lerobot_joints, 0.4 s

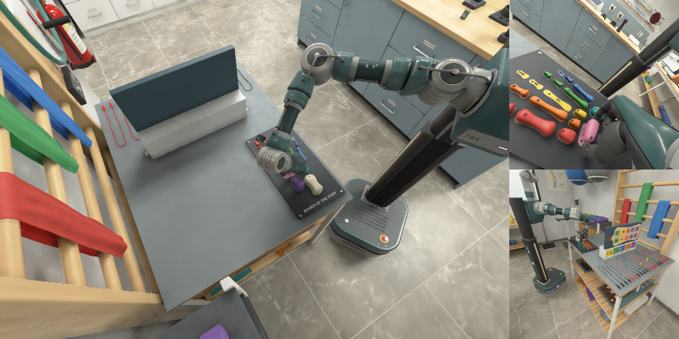R joints 65 83 -91 86 108 -96 -148, 307 -466 848, -2 -1 -100, -85 52 1, 27, tips 15 17 124, 15 74 126, 6 45 63, -10 43 56, -22 42 50. Torso joints 709. Base. Camera 768 -345 1692, -41 -25 -88, -49 87 -2
{"j1.pos": 65.5, "j2.pos": 82.9, "j3.pos": -91.1, "j4.pos": 86.4, "j5.pos": 108.2, "j6.pos": -96.3, "j7.pos": -147.6, "grip.pos": 28, "thumb_x.pos": 14.8, "thumb_y.pos": 17.3, "thumb_z.pos": 124.0, "index_x.pos": 15.2, "index_y.pos": 73.6, "index_z.pos": 125.6, "middle_x.pos": 6.1, "middle_y.pos": 45.2, "middle_z.pos": 62.6, "ring_x.pos": -10.1, "ring_y.pos": 43.0, "ring_z.pos": 55.9, "little_x.pos": -22.0, "little_y.pos": 42.0, "little_z.pos": 50.5, "t1.pos": 708.8, "forward.pos": 0.0, "left.pos": 0.0, "turn_left.pos": 0.0}

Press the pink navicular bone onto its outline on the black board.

{"j1.pos": 63.7, "j2.pos": 81.5, "j3.pos": -91.7, "j4.pos": 85.0, "j5.pos": 108.0, "j6.pos": -94.0, "j7.pos": -148.3, "grip.pos": 12, "thumb_x.pos": 15.0, "thumb_y.pos": 26.9, "thumb_z.pos": 122.6, "index_x.pos": 15.6, "index_y.pos": 64.3, "index_z.pos": 123.8, "middle_x.pos": 6.1, "middle_y.pos": 44.4, "middle_z.pos": 63.3, "ring_x.pos": -10.2, "ring_y.pos": 43.2, "ring_z.pos": 55.8, "little_x.pos": -21.6, "little_y.pos": 42.0, "little_z.pos": 50.4, "t1.pos": 708.9, "forward.pos": 0.0, "left.pos": -0.1, "turn_left.pos": 0.0}
